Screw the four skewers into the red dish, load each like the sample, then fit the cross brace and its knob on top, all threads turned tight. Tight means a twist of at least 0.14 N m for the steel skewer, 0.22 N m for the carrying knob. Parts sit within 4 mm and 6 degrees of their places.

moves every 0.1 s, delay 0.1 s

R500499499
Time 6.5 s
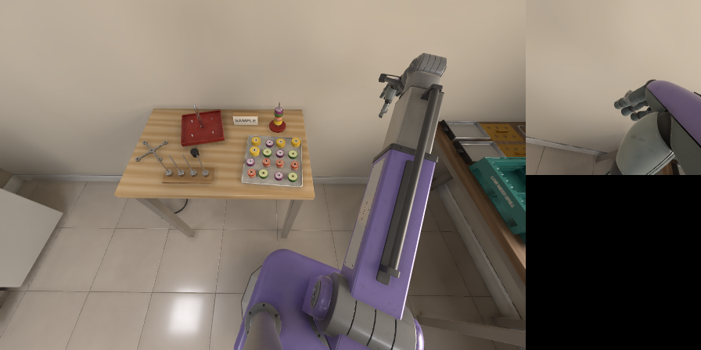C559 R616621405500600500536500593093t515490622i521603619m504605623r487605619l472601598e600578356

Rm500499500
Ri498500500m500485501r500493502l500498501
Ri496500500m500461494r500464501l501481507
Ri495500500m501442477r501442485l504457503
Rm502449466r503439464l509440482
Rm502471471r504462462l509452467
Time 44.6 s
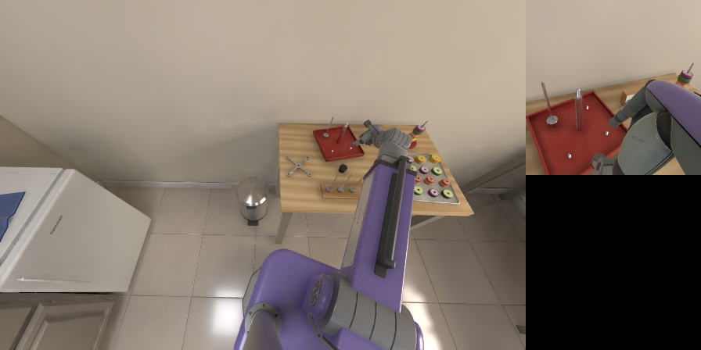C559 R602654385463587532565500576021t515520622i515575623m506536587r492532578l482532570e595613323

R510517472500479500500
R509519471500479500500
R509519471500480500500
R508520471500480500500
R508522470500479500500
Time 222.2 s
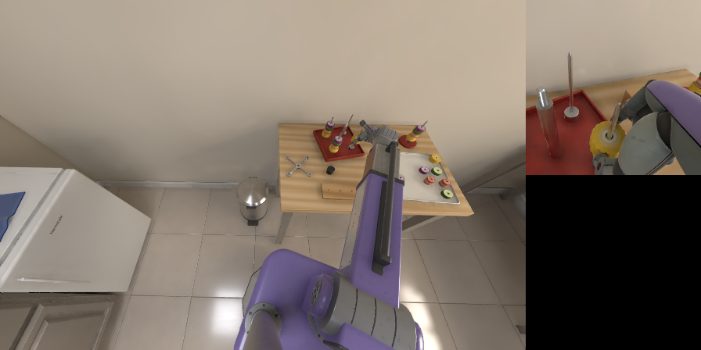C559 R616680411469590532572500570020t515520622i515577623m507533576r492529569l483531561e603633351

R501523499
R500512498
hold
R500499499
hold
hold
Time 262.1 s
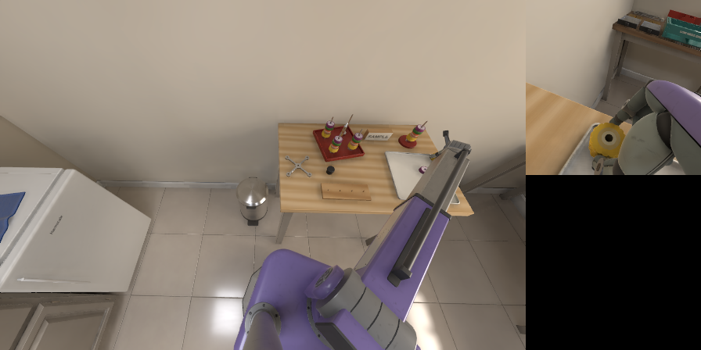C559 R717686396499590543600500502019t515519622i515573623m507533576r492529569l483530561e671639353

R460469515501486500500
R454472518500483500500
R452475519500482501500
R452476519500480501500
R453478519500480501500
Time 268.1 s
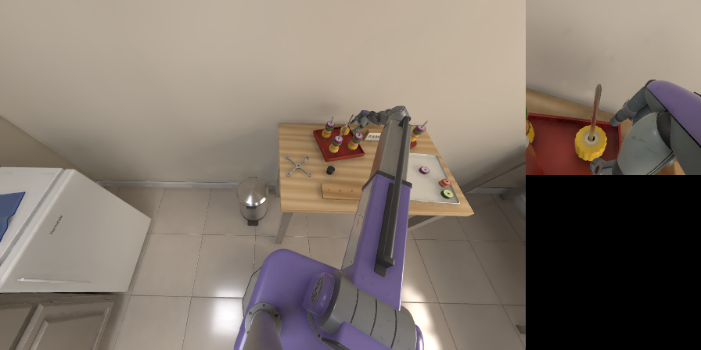C559 R621675432457590506514500599028t515513623i515580623m507534577r492530570l483530562e632629378

R550490462500506500500t500505500i500496500m500501506r499501503
R550493461500507500500m500501504r500501503
R550495461500507500500t500502500r500500502
R549497461500508500500m500501502l500501502
R548499461499508500500r500500501l500501502
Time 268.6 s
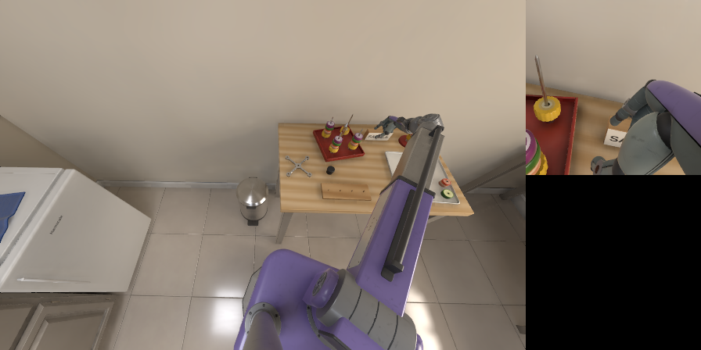C559 R648671413457590512526499597023t515518623i515577623m507536586r491531577l482532569e649626360

R548500461499508500500
R549501460500508499500
R548502460500508499500l500500501
R547504460500508500500
R547505461499508500500
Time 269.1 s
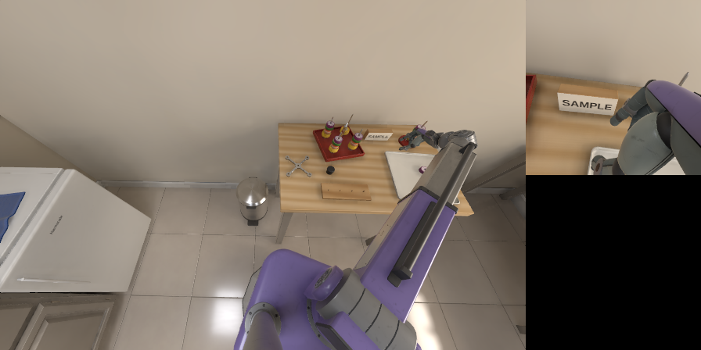C559 R670672396459590517538500592023t515518623i515577623m507536586r492532578l482532570e666627342

R547506461500508500500
R547507461500508499500
R547508460500507499500
R547510460499507500500
R545511461499506500500
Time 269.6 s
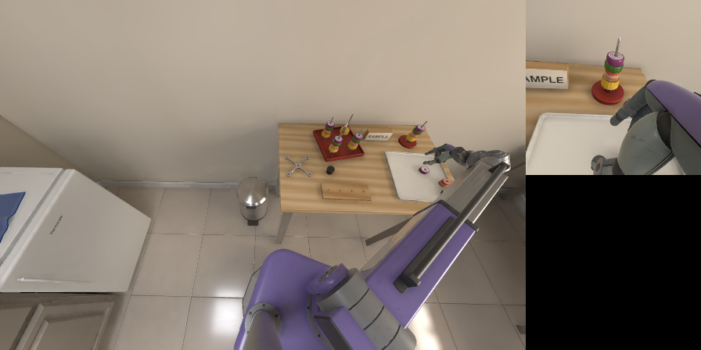C559 R696677375462590523551500586023t515518623i515577623m507536586r492532578l482532570e682631325

R545513462500506499500
R540515465500505499500
R534517470500505500500
R522518480
R512517490
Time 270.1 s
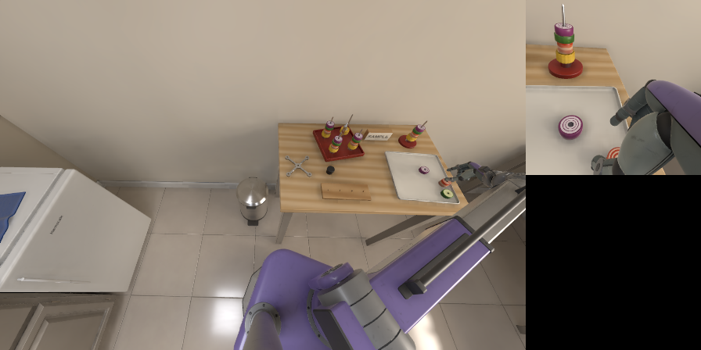C559 R713684361464590526557500582023t515518623i515577623m507536586r492532578l482532570e696638312

R504510496500501499500
hold
hold
R499499500
hold
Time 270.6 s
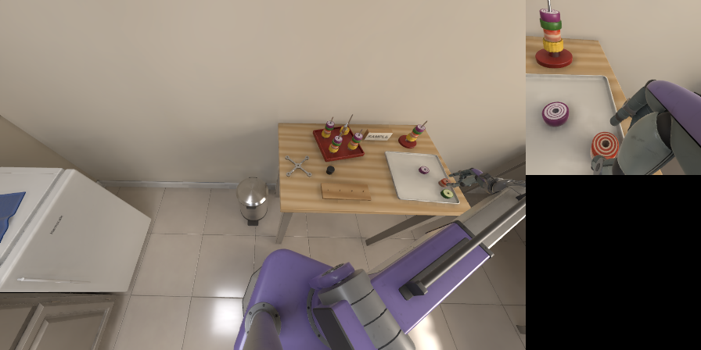C559 R715688359464590526558500581023t515518623i515577623m507536586r492532578l482532570e697640311

hold
hold
R498499500
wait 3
R499504499
R499510499t500502500i500503500
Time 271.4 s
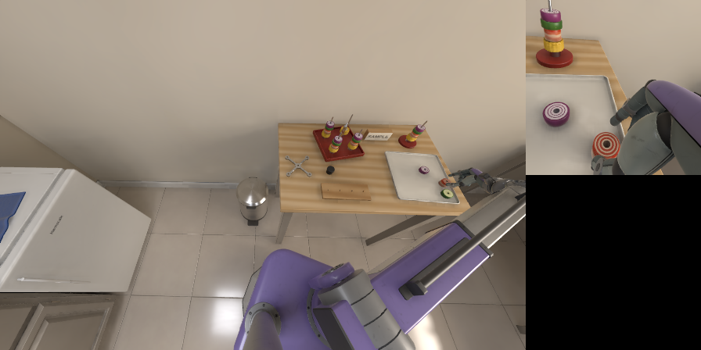C559 R715689359464590526558500581023t515518623i515577623m507536586r492532578l482532570e697641311

R499512500i500499500
R500510500i500499500
R499505500i500499500
hold
hold
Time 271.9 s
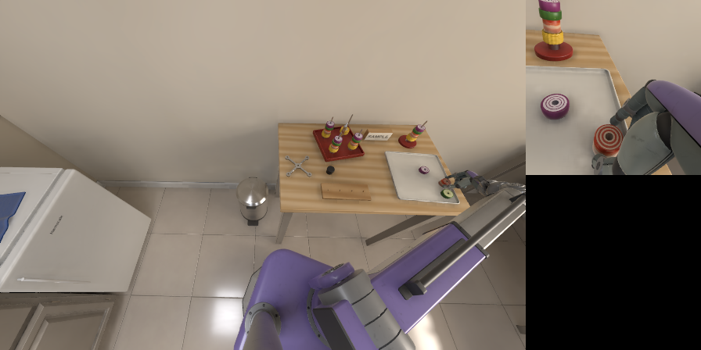C559 R715693359464590526558500581022t515520623i515577623m507536586r492532578l482532570e697645311

Rt500504500
Rt500505500
Rt500505500
Rt500505499
Rt500505499i500504500
Rt499505500
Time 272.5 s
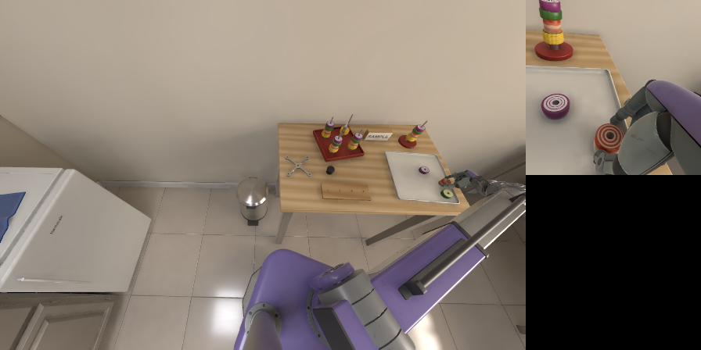C559 R715693359464590526558500581015t516526622i515577623m507536586r492532578l482532570e697645311

Ri499504500
Rt500503500i500504500
Rt500505500
hold
Rt500504500
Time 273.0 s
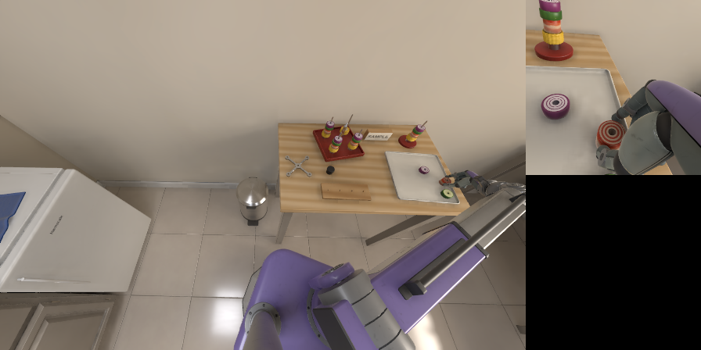C559 R715693359464590526558500581012t515533622i515584623m507536586r492532578l482532570e697645311

Rt500504500
hold
Rt500503500
Rt500500499i500497500
Rt500503497i500493500m500499497r500499496l501499498
Rm500498496l501499496
